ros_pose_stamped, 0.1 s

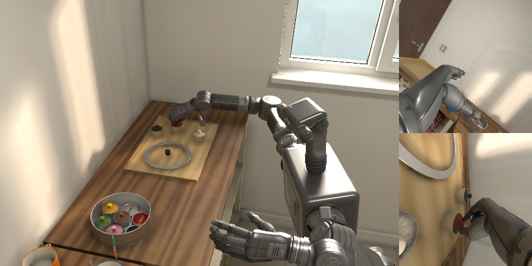R 508 -683 913, 16 -63 -76, 97 24 0, 4, tips 15 32 124, 16 57 125, 6 44 73, -10 41 64, -21 39 58. L 353 300 1219, 59 -80 -14, -79 -53 -29, 96, tips 15 12 123, 21 -106 124, 4 -106 125, -13 -107 122, -28 -104 102. Base. Camera 465 926 1858, -4 -84 -53, -100 4 1
right_pose: {position: {x: 0.5075, y: -0.6835, z: 0.9132}, orientation: {x: 0.578, y: 0.740, z: -0.212, w: 0.272}}
right_gripper: {position: 0.0038}
right_thumb: {thumb_x: 0.0152, thumb_y: 0.0319, thumb_z: 0.1241}
right_index: {index_x: 0.0160, index_y: 0.0574, index_z: 0.1254}
right_middle: {middle_x: 0.0061, middle_y: 0.0439, middle_z: 0.0727}
right_ring: {ring_x: -0.0096, ring_y: 0.0405, ring_z: 0.0640}
right_little: {little_x: -0.0212, little_y: 0.0389, little_z: 0.0579}
left_pose: {position: {x: 0.3532, y: 0.3003, z: 1.2186}, orientation: {x: 0.616, y: -0.437, z: 0.623, w: 0.205}}
left_gripper: {position: 0.0960}
left_thumb: {thumb_x: 0.0150, thumb_y: 0.0120, thumb_z: 0.1231}
left_index: {index_x: 0.0211, index_y: -0.1056, index_z: 0.1242}
left_middle: {middle_x: 0.0040, middle_y: -0.1062, middle_z: 0.1253}
left_ring: {ring_x: -0.0126, ring_y: -0.1069, ring_z: 0.1215}
left_little: {little_x: -0.0282, little_y: -0.1044, little_z: 0.1022}
base: {forward: 0.0000, left: 0.0000, turn_left: 0.000}

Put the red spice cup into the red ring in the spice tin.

right_pose: {position: {x: 0.5080, y: -0.6830, z: 0.9367}, orientation: {x: 0.578, y: 0.740, z: -0.212, w: 0.273}}
right_gripper: {position: 0.0000}
right_thumb: {thumb_x: 0.0160, thumb_y: 0.0435, thumb_z: 0.1209}
right_index: {index_x: 0.0180, index_y: 0.0464, index_z: 0.1214}
right_middle: {middle_x: 0.0061, middle_y: 0.0439, middle_z: 0.0697}
right_ring: {ring_x: -0.0096, ring_y: 0.0406, ring_z: 0.0610}
right_little: {little_x: -0.0203, little_y: 0.0399, little_z: 0.0549}
left_pose: {position: {x: 0.3530, y: 0.3004, z: 1.2187}, orientation: {x: 0.615, y: -0.437, z: 0.623, w: 0.206}}
base: {forward: -0.0003, left: -0.0001, turn_left: 0.000}
